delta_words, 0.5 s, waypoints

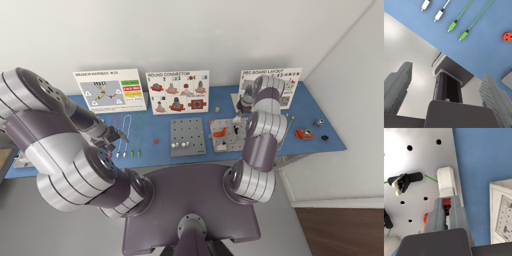R 329 786 548, 0 100 1, -8 -1 100, 10. L -376 648 265, 0 100 0, 85 0 53, 94. Base. Camera 874, 0 87 49, 100 0 0

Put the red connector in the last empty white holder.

R down 3 tipnear 1 open 13 L right 1 away 1 B500500500
